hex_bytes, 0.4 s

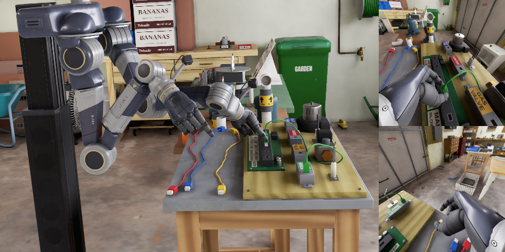R 30 383 1466, 60 80 10, 16 0 -99, 18, tips 15 24 124, 16 70 125, 6 44 74, -10 40 66, -21 39 60. L 215 479 1724, 61 79 -6, -4 -4 -100, 6, tips 15 -32 124, 16 -61 125, 7 -45 63, -10 -43 56, -22 -41 51. Base. Camera 556, -1 24 97, 100 5 0

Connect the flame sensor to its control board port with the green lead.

7FE7FF7FC800800800D058008008008008008008008008008008008008008008007D07F383B800800800FFF800800800800800800800800800800800800800800800800800800
